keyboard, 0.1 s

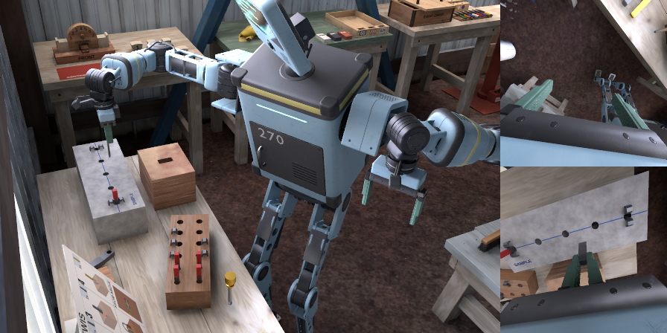R -446 875 1430, 1 100 0, -37 1 93, 13. L 354 734 914, 0 100 0, -81 0 58, 110. Base. Camera 1095, 2 56 83, 100 -3 0

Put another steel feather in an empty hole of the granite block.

R> a10 f2 w9 q1 x13
